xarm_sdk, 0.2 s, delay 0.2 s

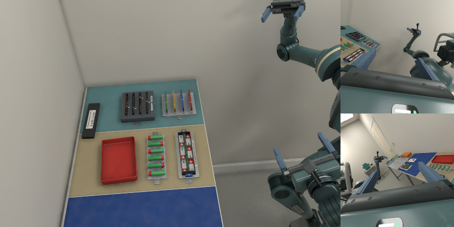R 285 -313 1331, 57 82 -7, 77 -56 -29, 110. L 394 234 1265, 3 -100 -7, -95 -5 32, 110. Base. Camera 755 827 1996, -3 -72 -69, -99 9 -5
right.set_servo_cartesian([284.7, -313.1, 1331.3, -102.9, -72.5, -22.6])
right.set_gripper_position(850)
left.set_servo_cartesian([393.7, 234.2, 1264.7, 102.5, -71.0, -10.0])
left.set_gripper_position(850)
base.move(0.0, 0.0, 0.0)

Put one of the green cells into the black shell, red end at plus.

right.set_servo_cartesian([288.4, -312.3, 1330.6, -103.3, -72.3, -22.2])
left.set_servo_cartesian([397.2, 234.8, 1263.3, 102.2, -70.8, -9.8])
base.move(85.8, 15.6, -0.6)
